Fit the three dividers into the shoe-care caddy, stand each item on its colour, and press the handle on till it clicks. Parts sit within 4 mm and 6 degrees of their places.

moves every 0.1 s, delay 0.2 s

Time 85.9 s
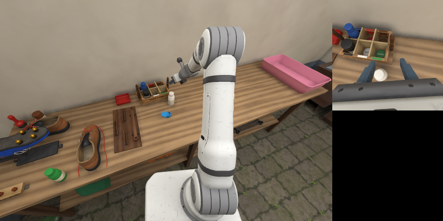C550 R512645446464577552581499558059e536540343 E495550

B479491355
B480490348
B480489347
R500500500 B480487344
R501500501 B480486344
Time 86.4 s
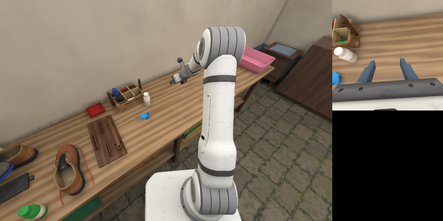C550 R513645446464577552581499558059e534540344 E495550

B480485344
B479483346
B479481349
B479480352
B480477356
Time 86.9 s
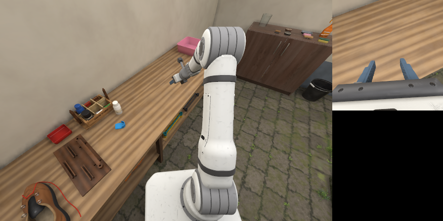C550 R513645446464577552581499558059e535540344 E495550

B480476359
B480475362
R499499499 B482472368
B483470375
B483470381
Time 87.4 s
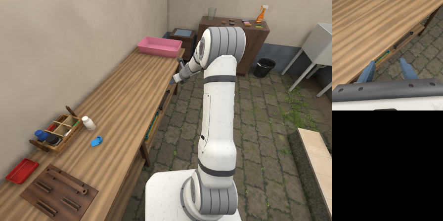C550 R513645446464577552581499558059e537540343 E495550

B484468389
R499500500 B485465397
B486465405
B487463415
R499499500 B489462427
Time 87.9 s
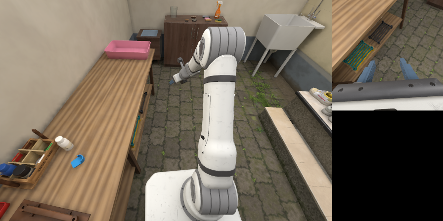C550 R513645446464577552581499558059e534540344 E495550

B490461440
R498500500 B492459452
B494458464
R500501500 B494458477
R499500500 B489457493
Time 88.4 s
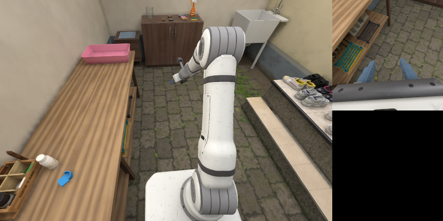C550 R512645446464577552581499558059e534540344 E495550

R498499498 B481457506
R499498497500499500500 B473458517
R499499498 B465459528
R498500500 B458460542
B451461555
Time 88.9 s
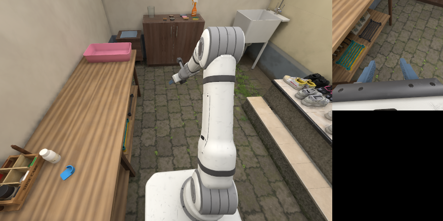C550 R512645446463577552581499558059e534540344 E495550

R499498499 B445463564
B440464572
R499499499 B437466581
R499500499 B434468587
B433470589
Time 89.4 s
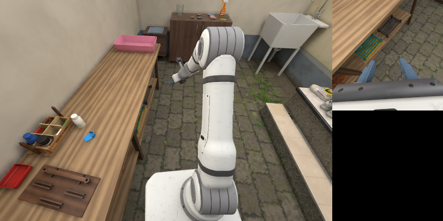C550 R511645446463577551581499559059e534540344 E495550

B432472591
B434474592
B436476589
B441480582
B446482574
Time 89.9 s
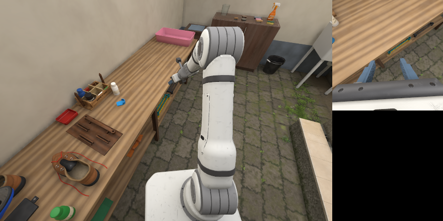C550 R511645446463578551581499559059e534540344 E495550

B451482566
R502499500 B460485555
B468486542
R500502502 B476486528
R503499500 B485487513
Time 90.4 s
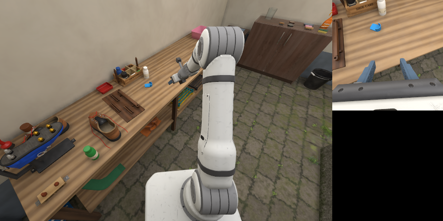C550 R511645446463577552581499559059e533540344 E495550

R502500501 B494488501
R501502502
hold
hold
hold
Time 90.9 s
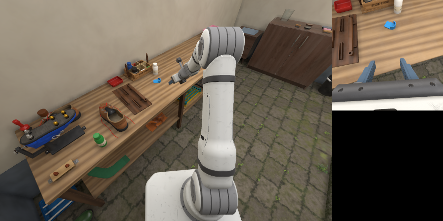C550 R511645446463577551581499559059e534540343 E495550

B500500500
B502500502
B506500509
B513500519
R499501501 B520501532
B526502549
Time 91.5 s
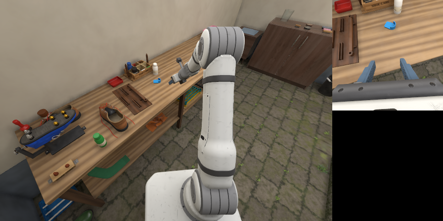C550 R511645446463577552581499559059e534540344 E495550

R498500500 B532503564
B537505577
R498500500 B543507586
R498501500 B547509594
B552512596
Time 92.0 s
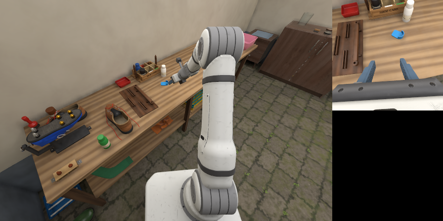C550 R511645446463577552581499559059e532540346 E495550

B554514594
B554515587
B554517579
B553521571
B550522569
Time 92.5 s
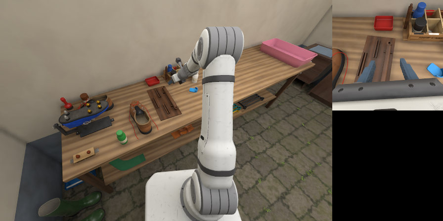C550 R510645446463578551581499559059e531540346 E495550

B547525565
B544527556
B539529550
R501499499 B534531544
B527532535
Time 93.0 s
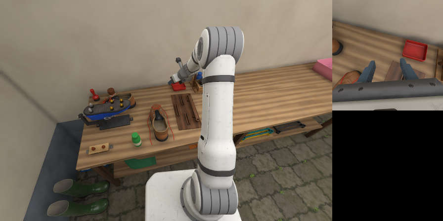C550 R510645446463578551581499559059e534540343 E495550

R501500500 B520534527
B514536514
B507537503
hold
R502498499
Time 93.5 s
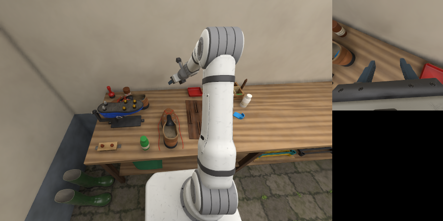C550 R511645446463577551581499559059e534540344 E495550

hold
hold
hold
R500500499
hold
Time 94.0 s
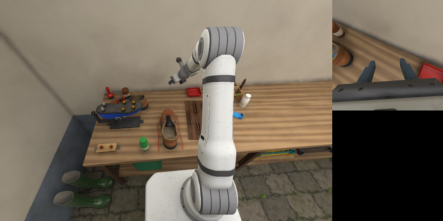C550 R511645446463577551581499559059e534540344 E495550

hold
hold
hold
R488499500500499500495 B500500500
R474499501501498501500
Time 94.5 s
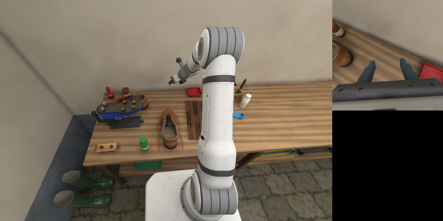C550 R511645446463577551581499559059e534540343 E495550

R455500501501497501500
R447500501502497501500
R441499501502496501500
R439499501502496501500
R439499501501496501500
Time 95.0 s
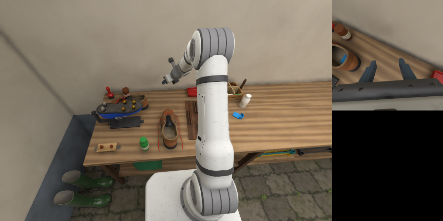C550 R496645446461576551579499561054e527541344 E495550

R439499501501496502500
R439499501502496502500
R439499501502496502500
R439499501502496501500
R439499502501496501500
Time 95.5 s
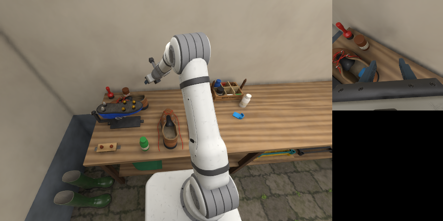C550 R466645446456574550575499567054e513545346 E495550

R439499502501496502500
R439499501502496502500
R439498501502496502500
R439498501502496502500
R439499501501496502500
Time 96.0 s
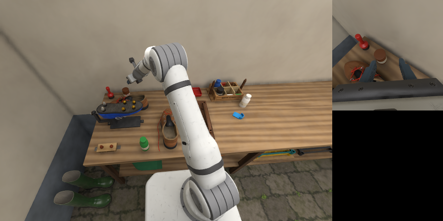C550 R435645447450572549570499572054e499553347 E495550

R439499501501496502500
R439498501502496502500
R442501501502496501500
R456510501501497501500
R472517501501498501500
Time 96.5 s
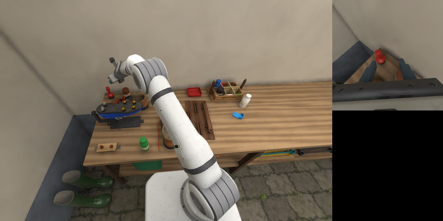C550 R404644447445569547565500576054e485566349 E495550

R488514501
R496505500
hold
hold
hold
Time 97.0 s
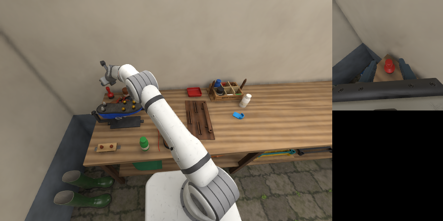C550 R391649447443568546562499578054e478577350 E495550

R497511504500500500485
R493523508
R490535510
R490535510
R492532507
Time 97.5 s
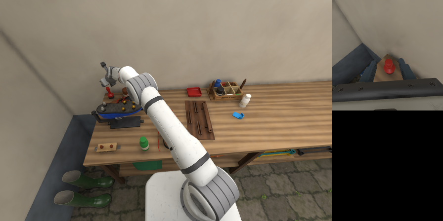C550 R390652448443568546562499578053e477582352 E495550

R494528505
R496517502
hold
hold
R500499500500500500482
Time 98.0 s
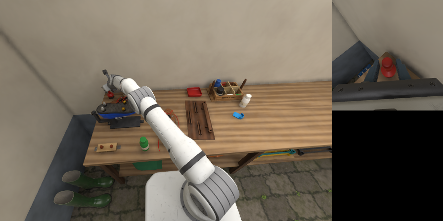C550 R386668451443568546562499578039e474599354 E495550

hold
hold
hold
hold
hold
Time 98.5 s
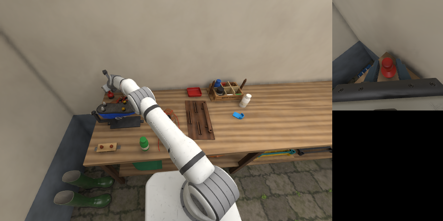C550 R386668452443568546562499578039e474600354 E495550

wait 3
R500500500500500500495
hold
hold
R501488500
R501474500
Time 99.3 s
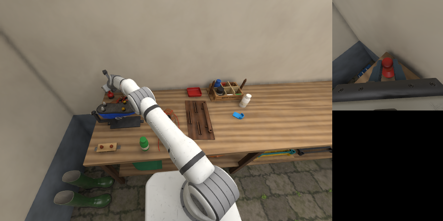C550 R386668452443568546562499578025e474600354 E495550

R500455500
R500446499
R502440500
R507440500500501500500
R518445500500502500500
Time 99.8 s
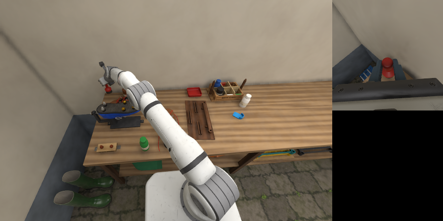C550 R386651452443568546562499578025e475591353 E495550

R530452500500503500500
R545465501500505500500
R554479501500506500500
R559492500499506500500
R561498501500506500500
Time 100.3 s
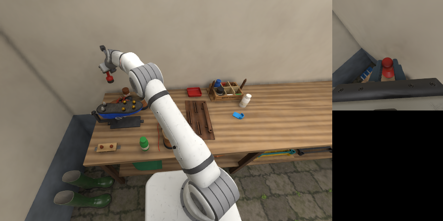C550 R400627452445568549566499575025e483569349 E495550

R562500501500506500500
R562501501500507500500
R561500501499507500500
R561501501499507499500
R561501500500506499500
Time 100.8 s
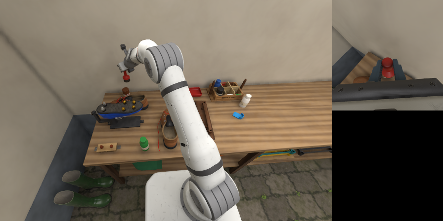C550 R430626453451567555574500567025e498551345 E495550

R562501500500506500500
R562500500500506500500
R562500501500506500500
R561500500500507500500
R561501500500507500500
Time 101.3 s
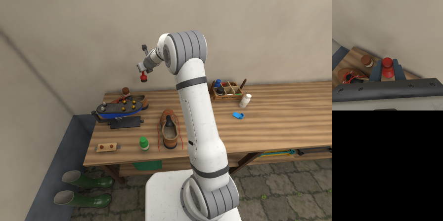C550 R461627454457568560581500559025e511542342 E495550

R561501500500507499500
R561501501500506499500
R562500501500506500500
R562501500500506500500
R562500500500507500500
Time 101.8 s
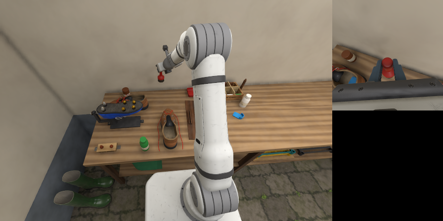C550 R492627455464568564587499549025e524537339 E495550

R561500500500507500500
R561500501500507500500
R561501501500506500500
R561501500499506500500
R561501500499506500500
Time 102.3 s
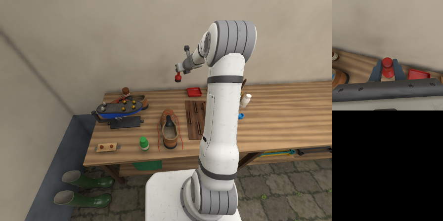C550 R523627455471568568592500539025e536535338 E495550

R562500500500507499500
R562500501500507499500
R561500500500507500500
R561500500500507500500
R561500500500506500500
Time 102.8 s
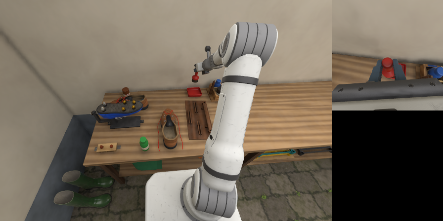C550 R551628455478568570595500530025e548536338 E495550

R562501500500506500500
R562501501500507500500
R562500501500507499500
R561499500500507499500
R559500499501506500500
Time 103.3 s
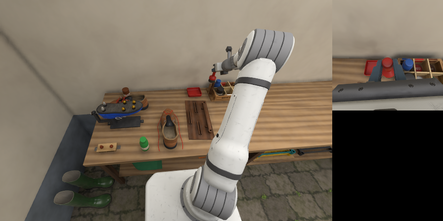C550 R584628456487568572598500518025e560540339 E495550

R552500500501506500500
R541500500500504500500
R523499500500503499500
R509500500
hold
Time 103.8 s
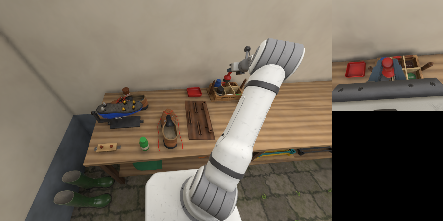C550 R608628456493568573600500510025e571546340 E495550

R500499500500500500500
hold
R502500505
R505501514
R511503525
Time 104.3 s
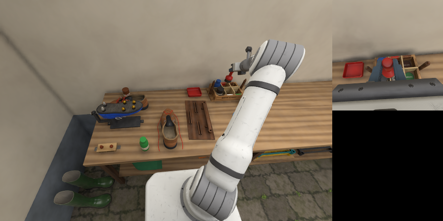C550 R611628456494568573600499509025e572547341 E495550

R516506535
R516515535
R512529526
R506540513
R502545505
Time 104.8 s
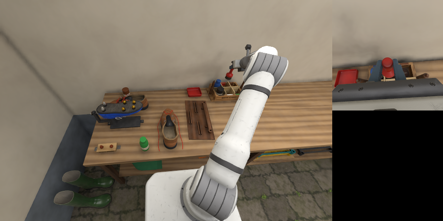C550 R617633470494569572600500509025e576560349 E495550

R500546501
R499546500
R500541499
R500533499
R500524499
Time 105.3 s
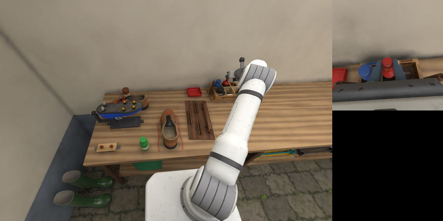C550 R617655472494568573600499509025e580573355 E495550

R500516499
R500510499
R500504500
hold
hold
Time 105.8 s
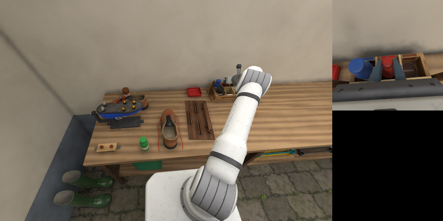C550 R618665472494568573600499509025e581580358 E495550

R500501500500500500510
hold
hold
hold
hold
hold
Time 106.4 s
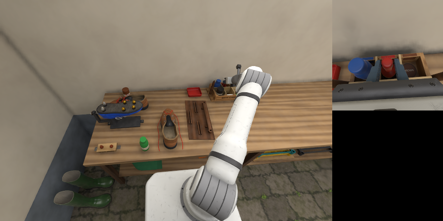C550 R617665472494568573600499509032e581580358 E495550

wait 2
R500488500
R499474500
R494458499500499500500
R485453498499498500540
R470457497498497500540
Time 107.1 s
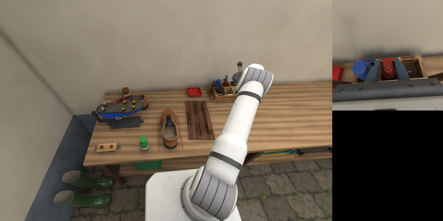C550 R617659472494568573600499509035e581577357 E495550

R456468495498496500540
R446483494497495500537
R442493494497494500500
R440500494497494500500
R440500493497494500500
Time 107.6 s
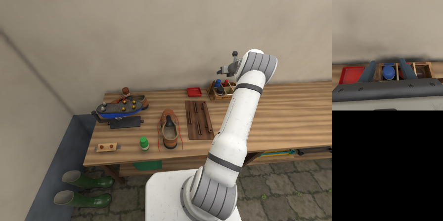C550 R599643470490570570599499515062e571561353 E495550

R440500493497493499500
R440501493497493499500
R440502494498494500500
R440501493498494500500
R440500493497494500500
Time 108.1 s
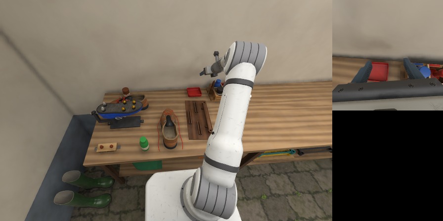C550 R569643466483574565597499526076e558552351 E495550

R440500493497494499500
R440501494497494499500
R440502493497493499500
R441500494498493499500
R441500493498494499500
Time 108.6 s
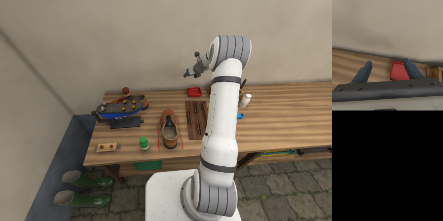C550 R538644463478577560594499535076e544547350 E495550

R440500493497494499500
R440501493497494500500
R440501494497494500500
R441501493498494499500
R440500493498494499500
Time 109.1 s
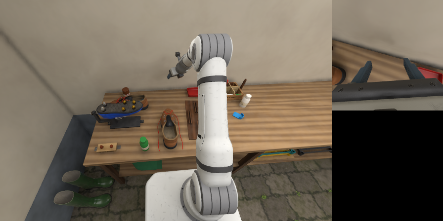C550 R509644460473579554589500545076e531546350 E495550

R440500493498494499500
R441500493497494499500
R441501493498493498500
R441501493498493499500
R440501493498494499500
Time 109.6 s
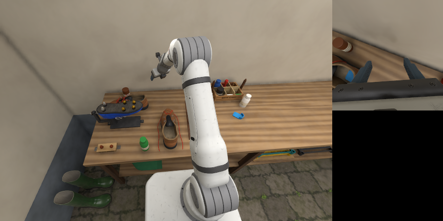C550 R479644456470582548584500554076e518548350 E495550

R440500494498494499500
R440500493498494498500
R441500493498494499500
R441501493498494499500
R442503494498494499500
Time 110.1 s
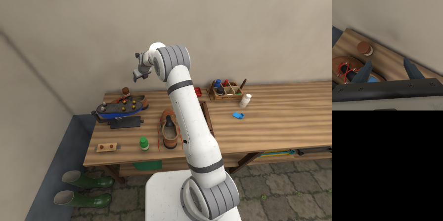C550 R449645452467585542578499563076e504554350 E495550

R445506494498494498500
R460516495499496499500
R477523497500497500500
R492518499
R498507500
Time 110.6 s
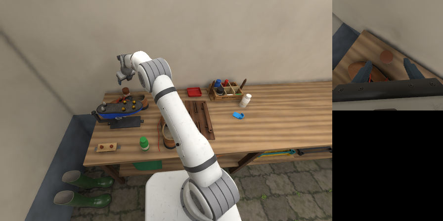C550 R425648449466587536572499569076e490566352 E495550

R501500500500500500500
R501500500
hold
R499506501500500500488
R496516504
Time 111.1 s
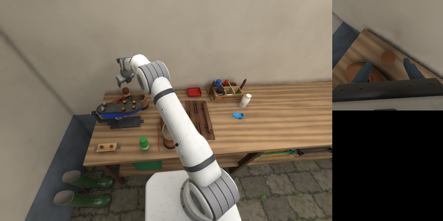C550 R423653449466587536571500570076e488569353 E495550

R494528507
R491536510
R492536510
R492532509
R495521506
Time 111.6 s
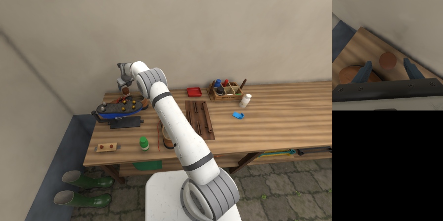C550 R420664452466587536571500570076e486578356 E495550

R498510502
hold
hold
R500499500500500500482
hold
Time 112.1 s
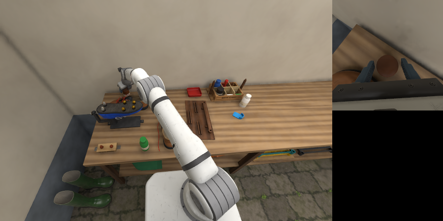C550 R418672454465587536571500570064e484588358 E495550

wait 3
R500500500500500500495
hold
hold
R500488500
R500475500
R500457500
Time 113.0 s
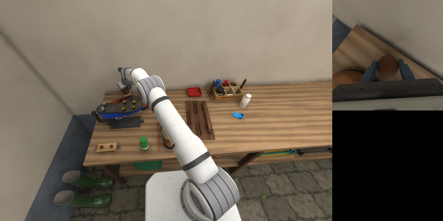C550 R418672454466587536571499570050e484588358 E495550

R500449499
R500442500
R502441500
R507441500500501500500
R514445499
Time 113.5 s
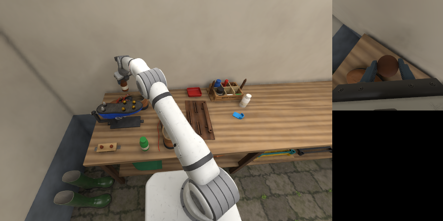C550 R418649454466587536571499570050e486578356 E495550

R528454499500502500500
R541464499500504500500
R552477499500505500500
R556487499500505500500
R559495499499505500500
